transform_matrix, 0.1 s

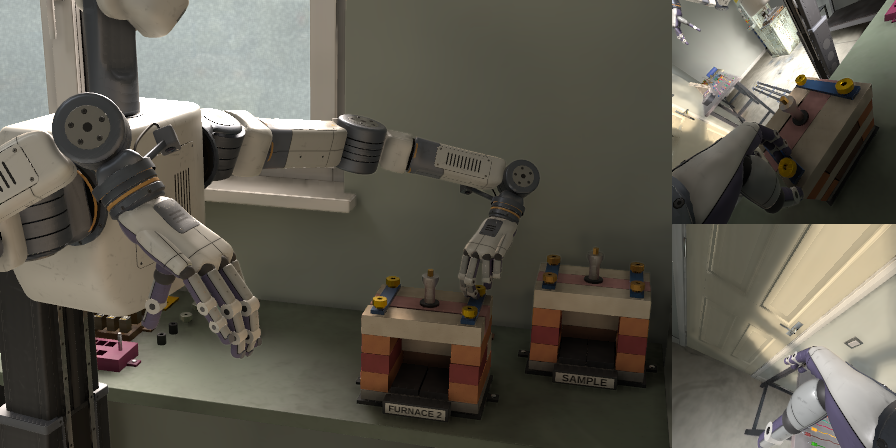R 420 -380 491, 0 0 -100, 100 0 0, 96, tips 15 -12 123, 21 106 124, 4 106 125, -13 107 122, -28 104 102. L 443 578 203, 0 -1 -100, 25 97 -1, 45, tips 16 -11 125, 24 -71 126, 6 -71 125, -10 -41 64, -21 -39 59. Base. Camera 928 -1182 896, -39 87 -30, 91 41 0
right matrix: 0.001 1.000 -0.001 0.420 1.000 -0.001 0.001 -0.380 0.001 -0.001 -1.000 0.491; gripper: 0.096; thumb: 0.015 -0.012 0.123; index: 0.021 0.106 0.124; middle: 0.004 0.106 0.125; ring: -0.013 0.107 0.122; little: -0.028 0.104 0.102
left matrix: -0.970 0.245 0.002 0.443 0.245 0.969 -0.007 0.578 -0.003 -0.007 -1.000 0.203; gripper: 0.045; thumb: 0.016 -0.011 0.125; index: 0.024 -0.071 0.126; middle: 0.006 -0.071 0.125; ring: -0.010 -0.041 0.064; little: -0.021 -0.039 0.059
base: 0.000 0.000 0.000

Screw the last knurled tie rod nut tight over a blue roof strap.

right matrix: 0.001 1.000 -0.001 0.420 1.000 -0.001 0.001 -0.381 0.001 -0.001 -1.000 0.491
left matrix: -0.970 0.242 -0.001 0.443 0.242 0.970 -0.001 0.579 0.001 -0.001 -1.000 0.203; gripper: 0.040; thumb: 0.016 -0.018 0.125; index: 0.024 -0.070 0.126; middle: 0.006 -0.070 0.125; ring: -0.010 -0.041 0.065; little: -0.020 -0.039 0.059
